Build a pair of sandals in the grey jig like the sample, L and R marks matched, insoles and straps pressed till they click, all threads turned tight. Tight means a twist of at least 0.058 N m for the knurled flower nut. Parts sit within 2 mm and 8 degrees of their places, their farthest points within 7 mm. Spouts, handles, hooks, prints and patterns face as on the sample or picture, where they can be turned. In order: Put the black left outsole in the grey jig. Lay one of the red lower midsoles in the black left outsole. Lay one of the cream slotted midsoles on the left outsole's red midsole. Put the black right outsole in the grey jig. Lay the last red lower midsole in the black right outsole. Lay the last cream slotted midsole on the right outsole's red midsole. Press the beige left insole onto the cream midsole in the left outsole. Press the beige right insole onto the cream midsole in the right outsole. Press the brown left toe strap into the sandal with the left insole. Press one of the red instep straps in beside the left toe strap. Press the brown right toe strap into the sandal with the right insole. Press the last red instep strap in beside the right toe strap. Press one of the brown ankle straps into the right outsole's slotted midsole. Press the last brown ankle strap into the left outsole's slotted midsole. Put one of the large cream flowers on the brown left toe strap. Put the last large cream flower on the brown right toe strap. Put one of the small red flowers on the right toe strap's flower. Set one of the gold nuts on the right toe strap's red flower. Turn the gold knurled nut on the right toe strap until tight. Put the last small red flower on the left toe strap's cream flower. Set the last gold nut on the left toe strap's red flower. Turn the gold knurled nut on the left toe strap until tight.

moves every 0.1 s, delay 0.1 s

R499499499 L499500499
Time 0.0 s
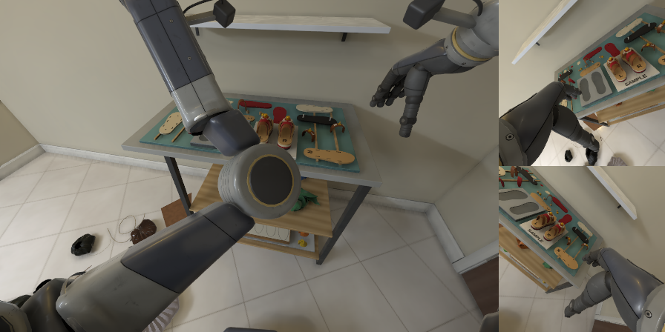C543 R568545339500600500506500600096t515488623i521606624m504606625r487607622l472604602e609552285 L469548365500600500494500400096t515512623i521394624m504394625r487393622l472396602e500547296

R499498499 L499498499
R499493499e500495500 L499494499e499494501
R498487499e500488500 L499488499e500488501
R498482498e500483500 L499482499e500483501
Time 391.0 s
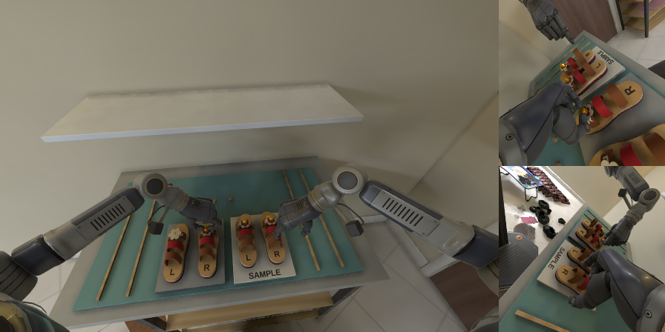C543 R528631321500600501401500489043t515507625i515587625m507543574r490540566l478539559e611584277 L463644333500600500400500502003t518465605i519439607m506456567r490460559l479460554e387593280

L501500497500553500500t500497499i500504499m500500498e529486545
L501500497500539500500t500499500i500501500m500500501r500500501l500500501
L500500498500524500500t500501500i500499500
L500500498500512500500t500501500i500498500
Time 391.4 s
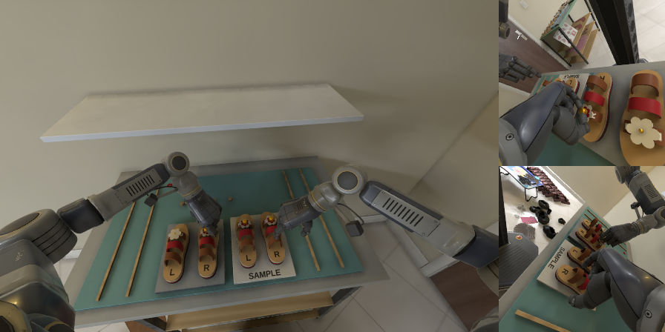C543 R528631321500600500401500489043t515507625i515587625m507543574r490540566l478539559e611584276 L464643332500600500427500569003t518466606i518439607m506456565r490459558l478459553e397587296

hold
hold
hold
L500500499500491500500
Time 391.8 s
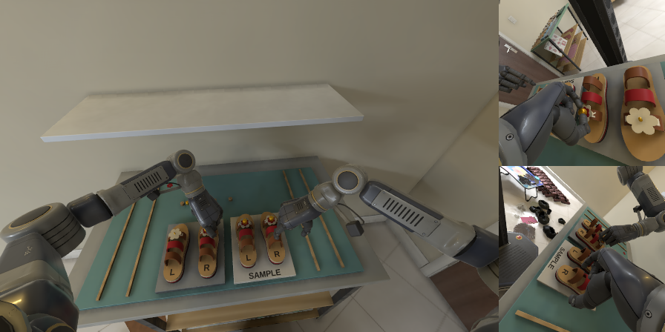C543 R528630321500600501401500489043t515507625i515587625m507543574r490540566l478539559e611584276 L464643332500600500435500576005t518467606i518438607m506456567r490459559l478459554e400586299

L500500499500481500500i500501500e489503488
L499500499500466500500
L499500500501452500500e473512461
L498499500501445500500
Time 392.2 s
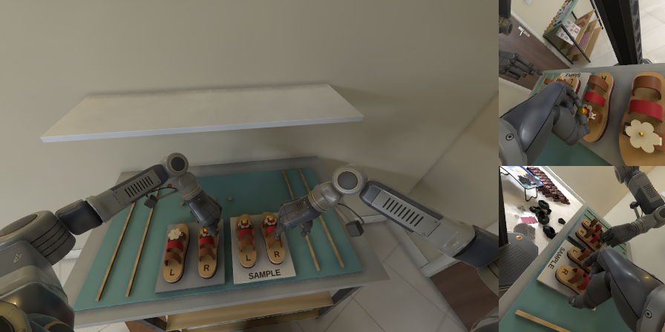C543 R528631321500600500401500489043t515507625i515587625m507543574r490540566l478539559e611584276 L464644332499600500416500555005t518467606i518438607m506456567r490459559l478459554e394588293

L498499499500445500500e477510455
L499499499500447499500e485513458
L499500499500450500500e495522461
L499500499500451500500
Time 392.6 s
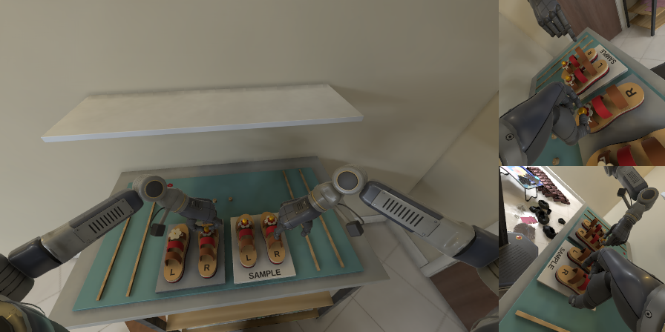C543 R528631321500600501401500489043t515507625i515587625m507543574r490540566l478539559e611584277 L463644333499600500403499477005t518467606i518438607m506456567r490459559l478459554e385594274

L499499499501452500500
L499498499501457500500t500499500i500501500m500500507r500501507l501501505
L499499499500467500500t500496499i500504499m500500505r500501505l501501504
L500500499500484500500t500494498i501506498m500499500r500499500l501500500
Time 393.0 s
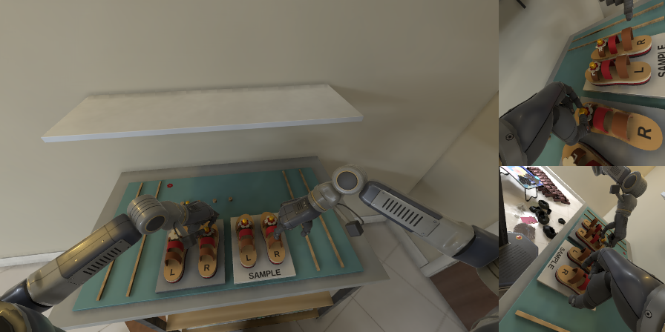C543 R528631321500600501401500489043t515507625i515587625m507543574r490540566l478539559e611584277 L463644333500600500439500420005t518467606i518438607m506457568r490460561l478460555e387605262

L500500500500503501500m500500497r500500497
L500502500500521502500t501494498m500500497r500500497
L500502499499536501500m500500497r500500497l500500498
L501502499499545500500m500500497l500500498e487470522
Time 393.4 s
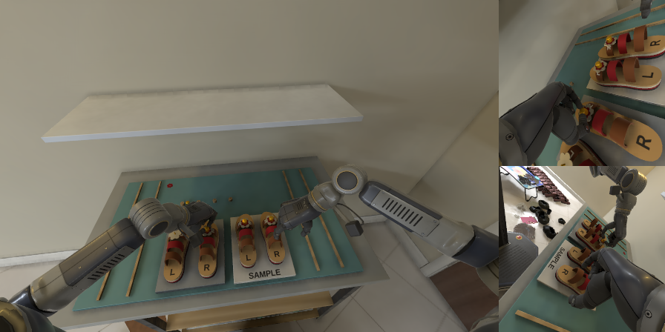C543 R528631321500600501401500489043t515507625i515587625m507543574r490540566l478539559e611584277 L463643333500600501440500420003t517466606i518440607m506456568r490460561l479460555e387604263

L501501500499548500500i501505498m500500497r500499497l500500498
L502501499500549500500
L502501499500552499500m500499498r499499498l500499498
L502501498500555499500
